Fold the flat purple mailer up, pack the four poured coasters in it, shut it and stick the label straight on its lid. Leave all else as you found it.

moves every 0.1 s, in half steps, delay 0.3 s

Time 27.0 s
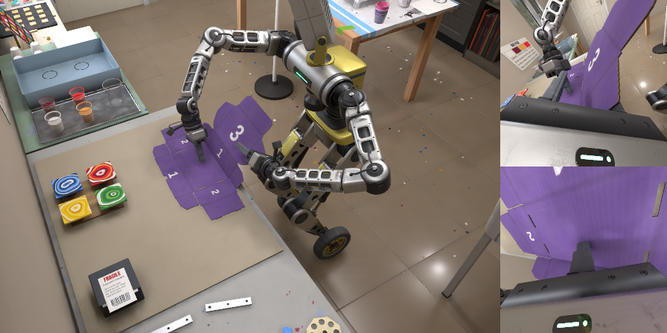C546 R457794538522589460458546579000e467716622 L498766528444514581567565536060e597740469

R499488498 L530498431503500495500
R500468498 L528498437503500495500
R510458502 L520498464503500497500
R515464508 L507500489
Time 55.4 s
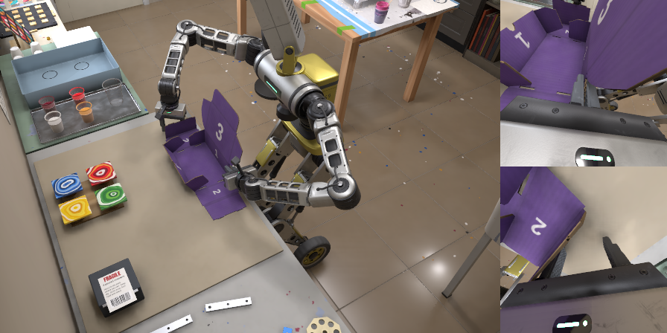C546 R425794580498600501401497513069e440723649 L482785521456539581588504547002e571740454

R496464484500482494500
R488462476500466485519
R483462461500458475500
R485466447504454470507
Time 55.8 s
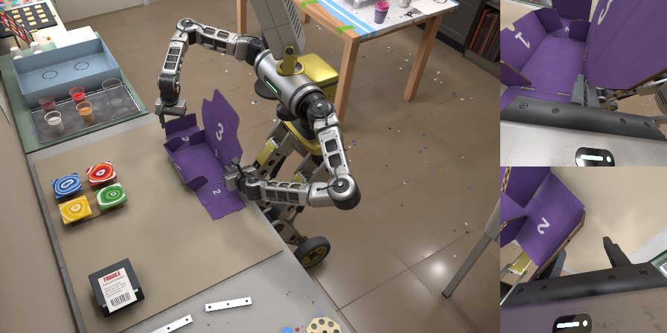C546 R426787579497600500401497512084e440721649 L482785521456539581589504546002e571740454

R493476445504460474500
R504486452505470481500
R509492457504476484500
R511494455504478484500
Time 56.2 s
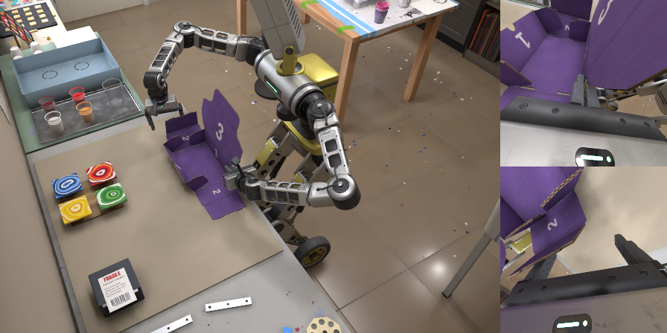C546 R423780571514599503403514482110e437720637 L482785521455538581588504547002e571740454

R521500450506480483500
R530508446509482482495
R535510453508490484500
R536512466507498487473
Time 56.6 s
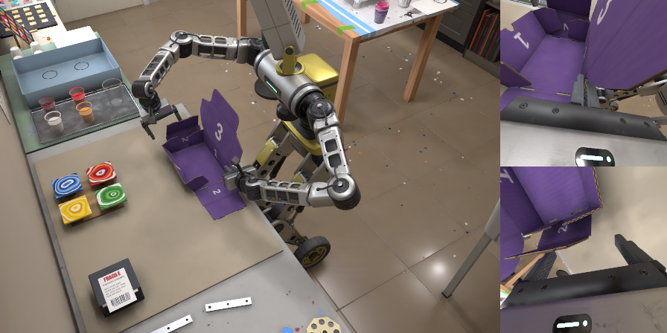C546 R424777560526596511412529463110e436721621 L482785521455539581588504547002e571740454

R537510483506502491500
R537508491503502495494
R531510491498500501500
R519514488494500509494e498494510
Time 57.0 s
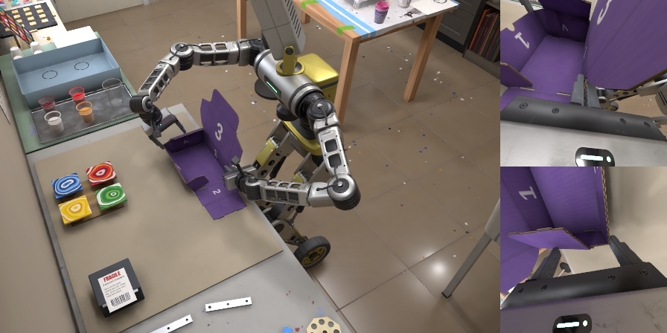C546 R431778550537591520420542457079e438724606 L482785521455539580588504547003e571740454

R514520487488500522500e496486524
R512526485483502533490e494484532
R505528487478502538500e493484542
R500530492478504536511
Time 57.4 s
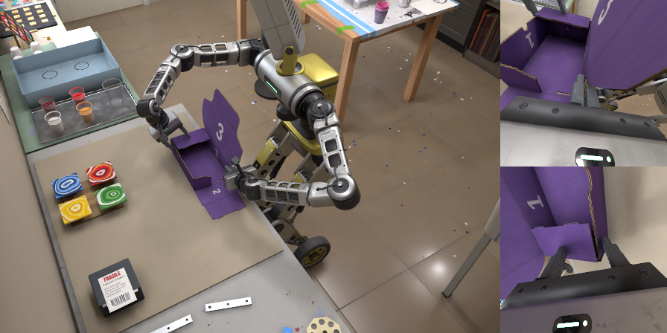C546 R437780548536591519420541457068e438724606 L482785521456539581589504546002e571740454

R485522500487526528500
R473510510494550517507
R469502515495562513500
R475500518498564510500
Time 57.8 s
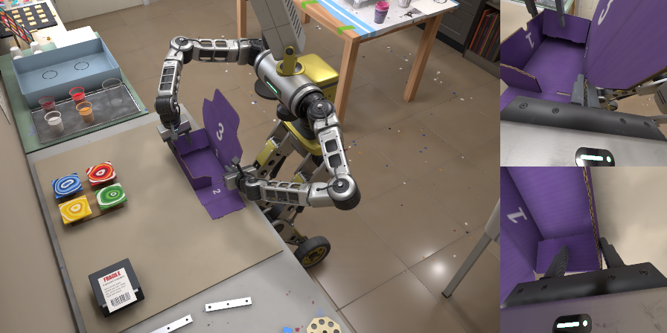C546 R438785545511599506411512455068e437720614 L482785521456539581589504546003e571740454

R484502521503564503500
R494502523505564495500
R502502523508562492500
R511504523513562489495e501494504
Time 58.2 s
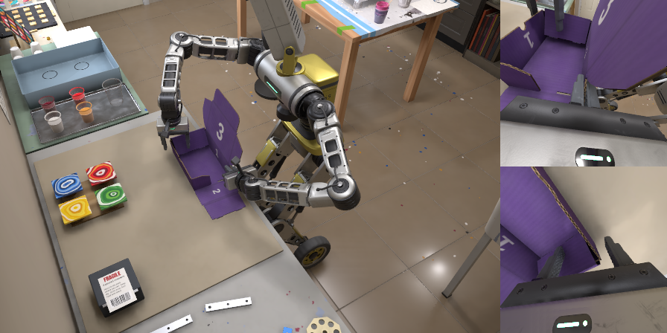C546 R433786548501600500400501497075e437719619 L482785521456539581589504546002e570740454

R519504523517562484500e500496498
R527502523521560481491
R534502521526556478500
R539502516531552477484
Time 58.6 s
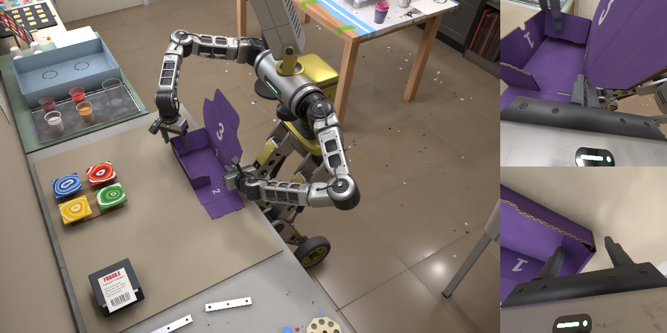C546 R433786553508600504411505544071e436718621 L482785521456539581589504546002e570740454

R542504513531544475500
R545504511532532473485
R541504510526518470500
R532504510521506468486
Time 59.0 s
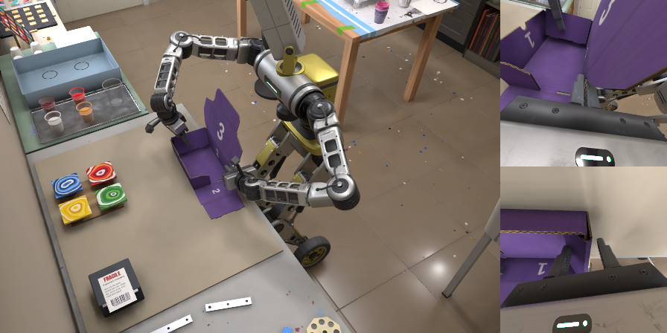C546 R440786557528595515440506580046e436719619 L482785521457539581589504545003e570740454

R523502514515500473500
R524502512510496478490
R515502512505496487490
R512500511504496493492
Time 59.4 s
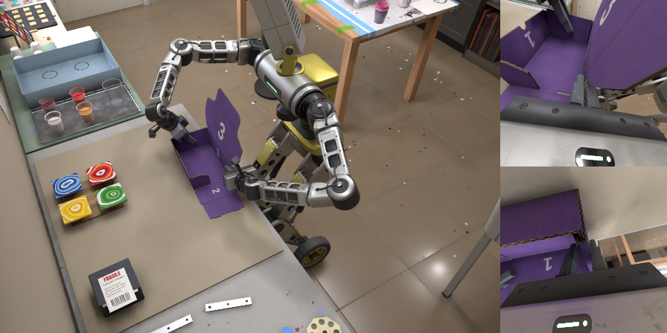C546 R448786560551582526455500589021e437724613 L482785521457539582589504545003e570740454

R508498508503496497492
R507496504502494499494
R506496501502494499494
R506498501502494499495
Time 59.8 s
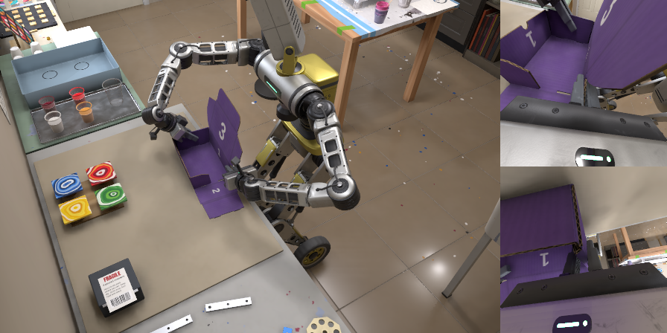C546 R450786562559575529456501590013e436726614 L482785521458538582590503544003e570740454

R506500501502492499495
R506500501500492498495
hold
R504500501
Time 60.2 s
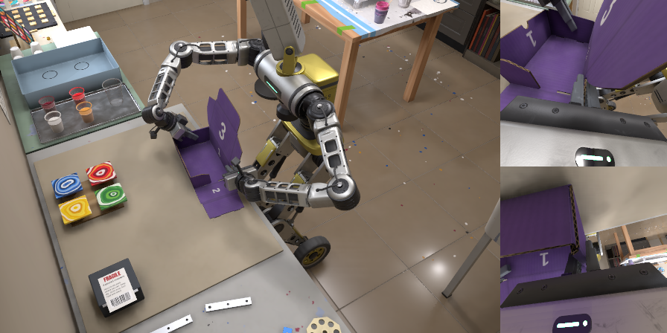C546 R450785563559575529457500590009e436726614 L483785521458538583590503544003e570741454

R495500495500490498500
R486500490 L492502498496492501500
R480500489500490498500 L490502498
R477498486 L486502497
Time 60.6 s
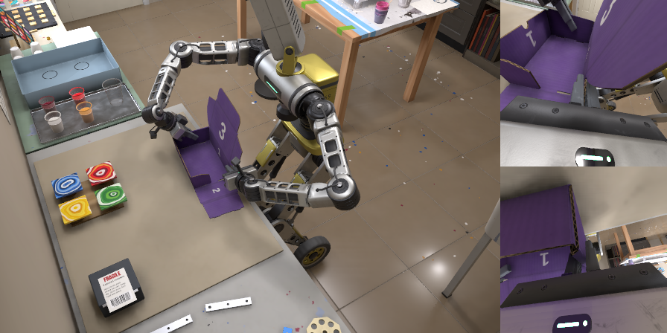C546 R450785563560575529457500590009e436726614 L483785522458538583590503544003e570741454

R477498486 L486502497
R482498489 L488502497
R489498493
R497498497499502498511 L498502500498500500500
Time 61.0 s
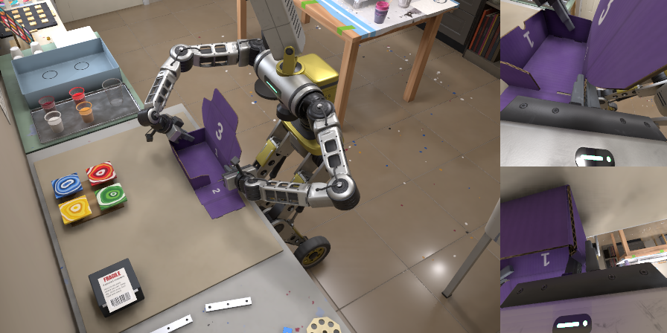C546 R445785560558575532453499588008e437727609 L481785521455538581588503547003e570741454

hold
hold
R498502500 L500502500
R500502502
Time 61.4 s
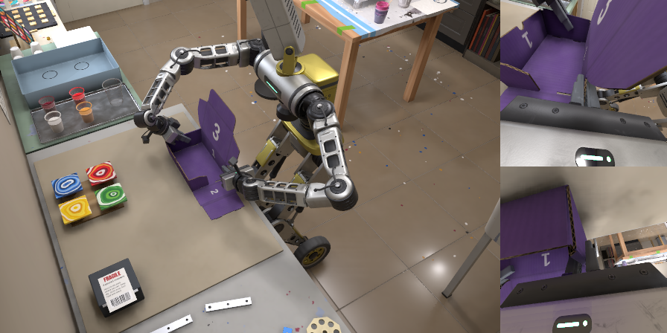C546 R443785559558575533451499587010e438728606 L479785521455538581588503548002e569741454

R507502506
R514502510
R520502511
R520502511
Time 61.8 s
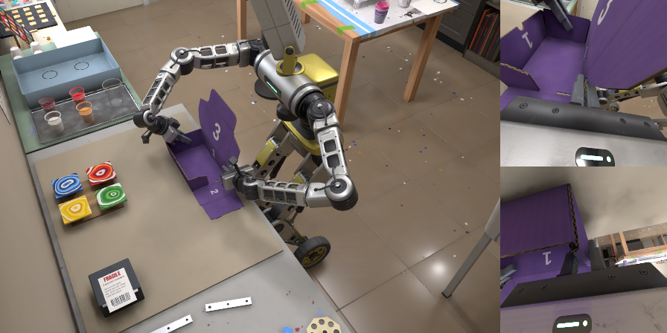C546 R443785559559574532452501588020e438728606 L479785521455539580588504548002e569741454

R513502507
R505502503502500500497
R502502500502500500509
R502502500500498500491
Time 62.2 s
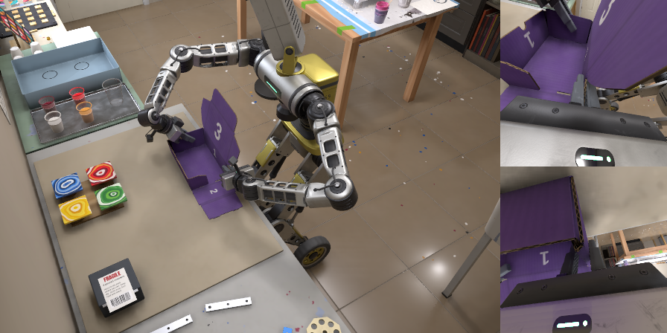C546 R447785561559575531452501588020e437727610 L480785521456539581588504546003e569741454

R502502500500498500490
R505502497500500498494
R505502497500500498494
R505502497500498500494
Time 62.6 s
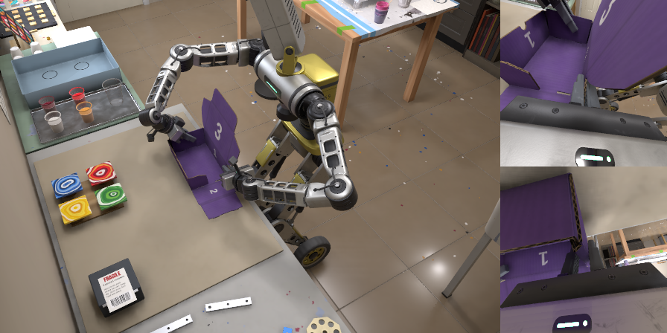C546 R447786561559575532453500588018e437727610 L480785521456539581589504546003e569741454

hold
hold
R507500498
R507496498
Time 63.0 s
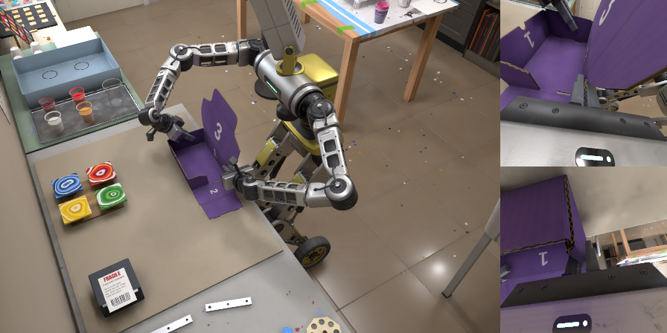C546 R447786561559575531454500589009e437727611 L480785521456539581588504547003e569741454

hold
hold
hold
R502500500500500498508
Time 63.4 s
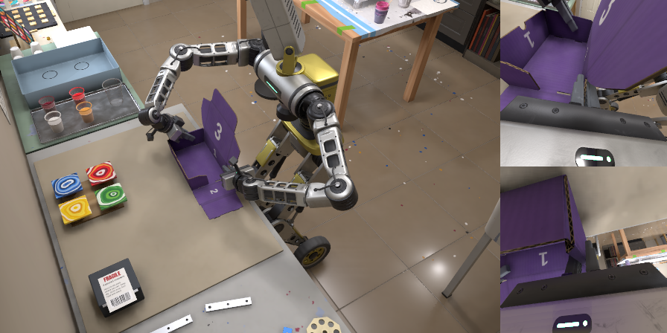C546 R447785561559575531454500589009e437727611 L480785521456538581588504547003e569741454

R498500501500506498500
R498502501
R498506501500502500508
R500512502
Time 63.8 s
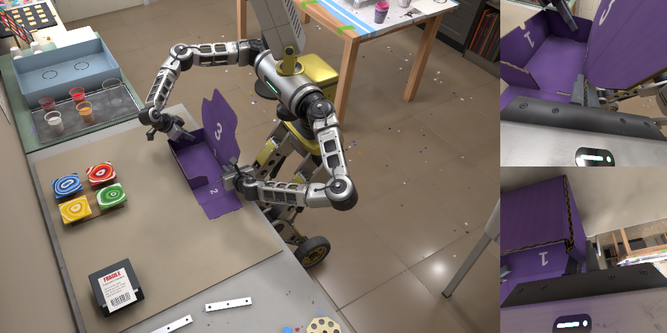C546 R447785561559575531454500589009e437727611 L480785521456538581588503547003e569741454

R500518502500502500500
R500526502
R500530502500500500508
R500534502e501508496
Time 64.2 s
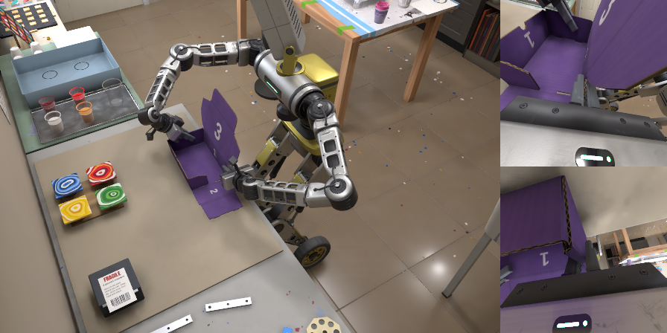C546 R447786562560575529456500590009e437727612 L480785521456539581588504547003e568741454

R500530502
R500530502
R501532502
R501534502
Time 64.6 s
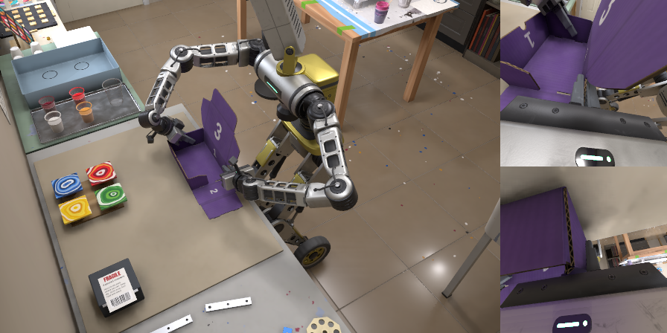C546 R446789561559575529456500590010e437729611 L480785521456538581588504547003e569741454

R503534503
hold
R505532503
R505534503
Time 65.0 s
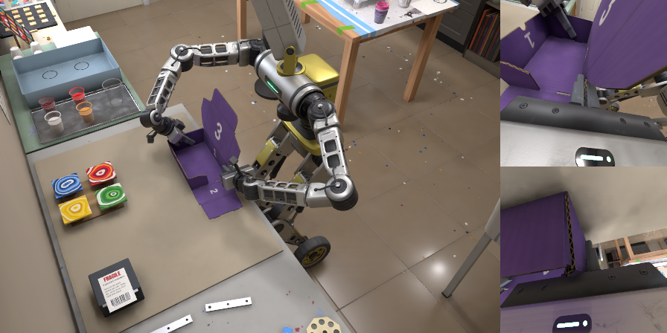C546 R446791561557578528456500590010e437728611 L480785521455538581588504547003e568741454

hold
hold
hold
hold
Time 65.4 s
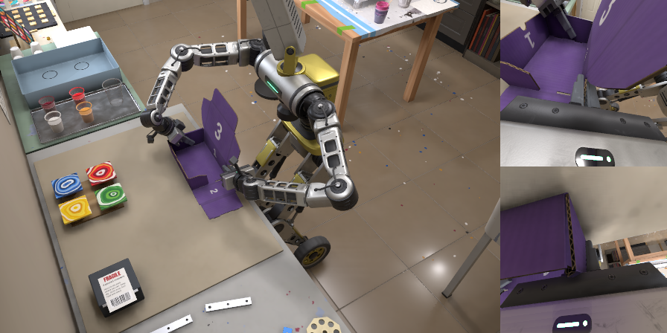C546 R446791561556578528456500590010e437728611 L480785521455538581588504547003e569741454

hold
hold
hold
hold
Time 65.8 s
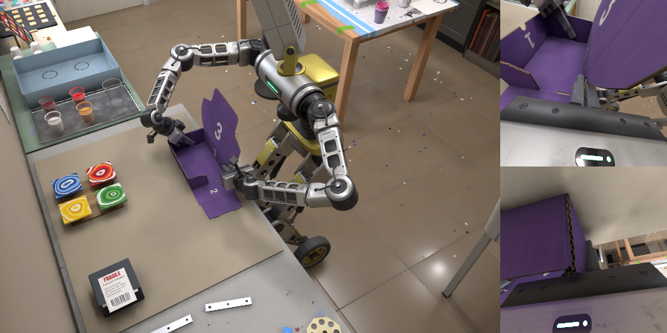C546 R446791561556578528456500590010e437728611 L480785521455538581588504547003e569741454

hold
hold
hold
hold
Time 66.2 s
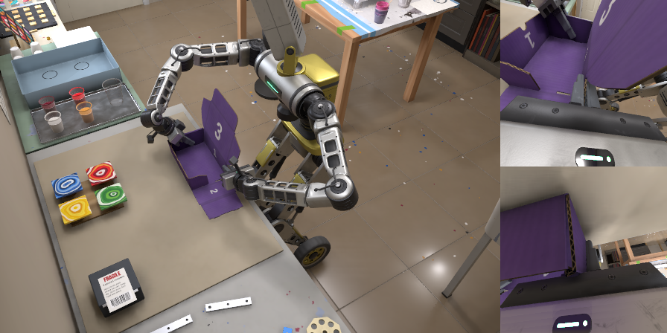C546 R446791561556578528455500590010e437728611 L480785521455538581588504547003e569741454

hold
hold
R505530503507502487510
R505530503507502487504
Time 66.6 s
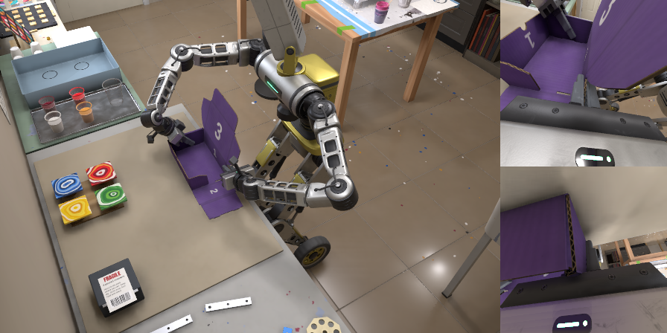C546 R446791561556578528455500590010e437728611 L480785521455538581588504547003e569741454

hold
hold
hold
hold
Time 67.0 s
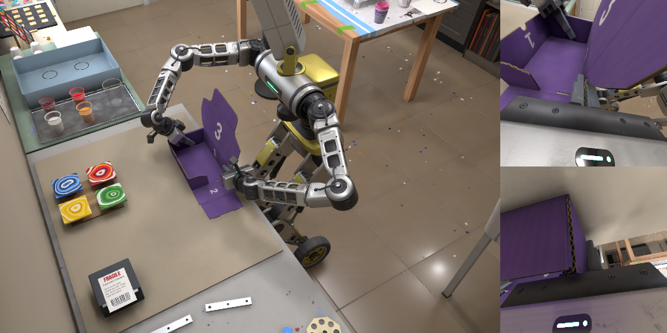C546 R446792561555579527456500590014e437728611 L480785521455538581588504547003e569741454

hold
hold
hold
hold
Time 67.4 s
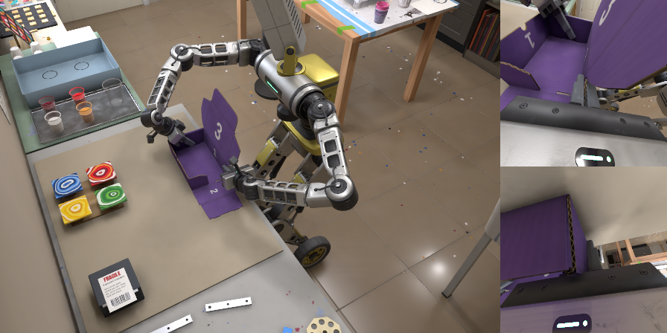C546 R446792561556579526456501590014e437728612 L480785521455538581588504547003e569741454

hold
hold
hold
hold
hold
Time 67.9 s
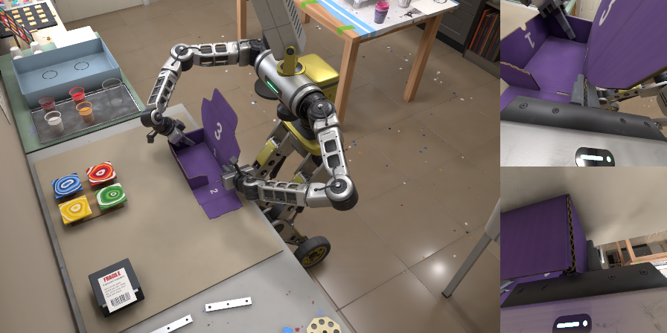C546 R446791561556579526456501590014e437728612 L480785521455538581588504547003e569741454

hold
hold
hold
R504518507510500486508 L493502494500498498525
R504506507 L493502488497498497500
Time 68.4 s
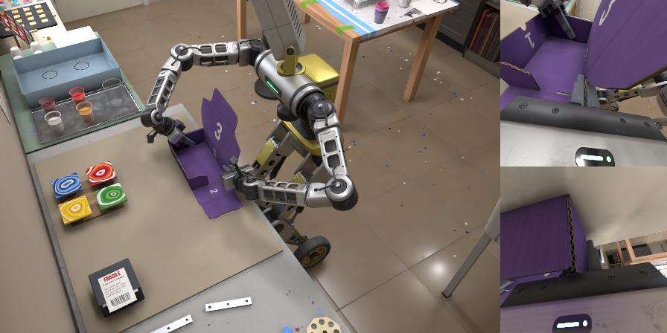C546 R446791561556579526456501590014e437728612 L480785521455538581588504547003e569741454

R504496507 L518502461485504492500
R505488505 L548502432474508487500
R504490501 L555502413472506487500
R502496500501500494478 L553502412478502488472
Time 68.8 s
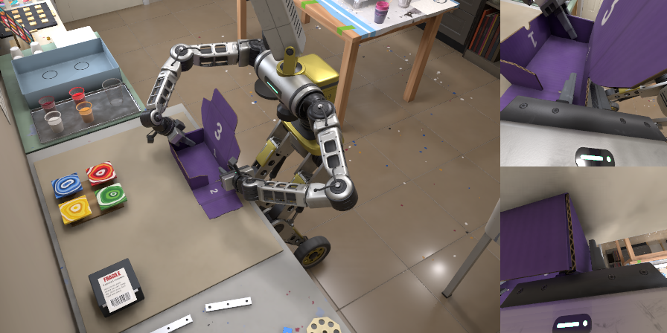C546 R446791561557578527456500590022e437728612 L479785520455539580588504548028e569741454

L563502440484500490500
L570504470489500493500
L546502491
R500502500500500500500 L515502498
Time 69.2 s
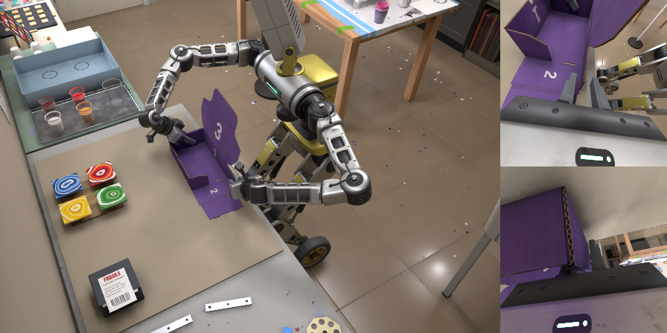C546 R446789562560575529456500590022e437728611 L490785503462557573590504544013e580735455

hold
hold
hold
hold
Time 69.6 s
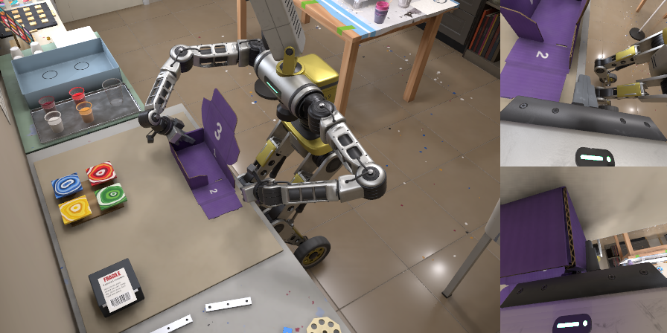C546 R446789562560574529456500590009e437728611 L500785499464561570590503544000e590733458

L484502523
L468502545
L466500551503500503500
L469500542507500504500
L457498516507500504500e453502488
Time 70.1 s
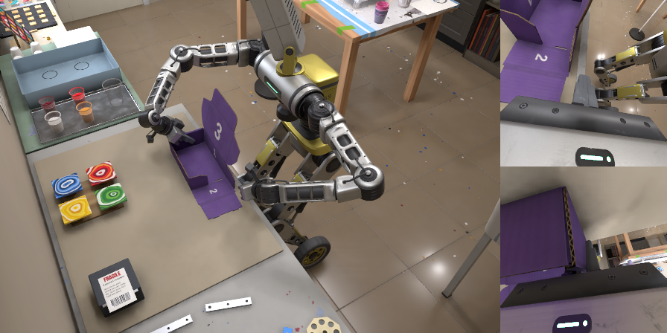C546 R446789562560574529456500590009e437728611 L497785502464561570590503543000e588733457

L448498495503500503533
L459500498505500503500
L475500516509500504540
L481500534513500505500
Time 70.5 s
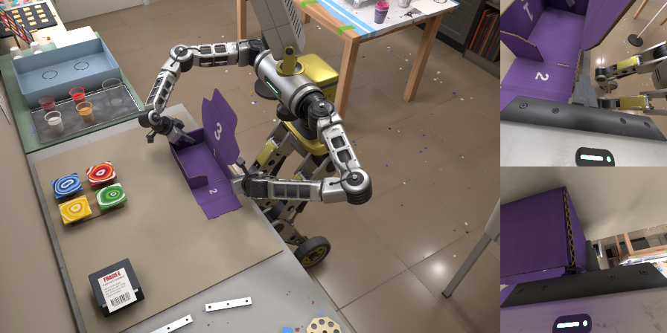C546 R446789562560574529456500590009e437728611 L488785509463558573590504543003e579735455

L481500549516500508500
L481502557522500512500
L481500559526502513480
L479500548526502513500
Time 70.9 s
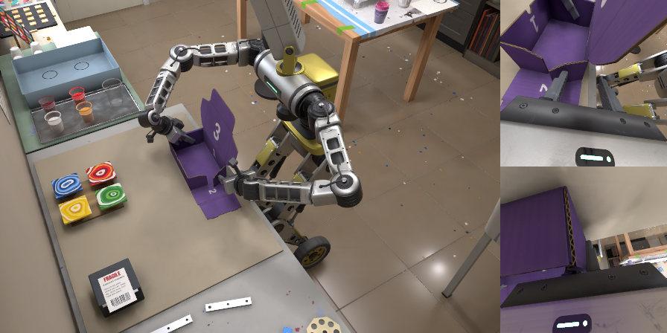C546 R446789562560574529456500590009e437728611 L482785513461550577590503543058e572737454

L483500535524500512470
L493500521515500508500
L499500510505500503487
L496500501502500500500
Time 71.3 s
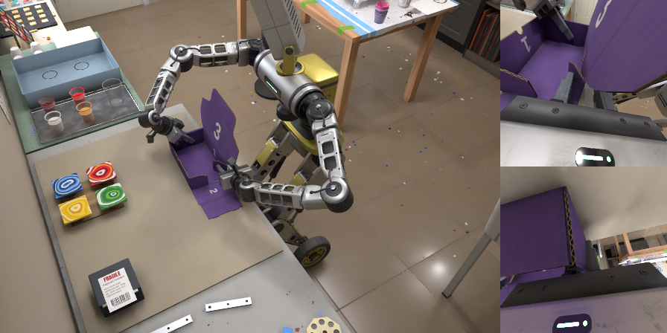C546 R446789562560575529456500590009e437728611 L478785525458531585590504543024e566744454

L496502499
L496502501
L498502501500502500522
L503502503
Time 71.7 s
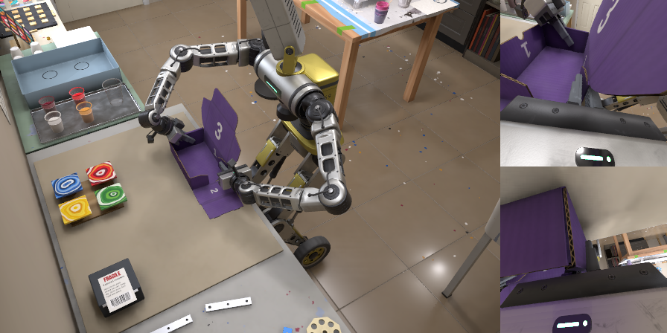C546 R446789562560574530456500590009e437728611 L477785526456526586590504544008e565747455

L508500500497502497523
L509500488491500494500
L507500473484500492509
L514502460476500490500
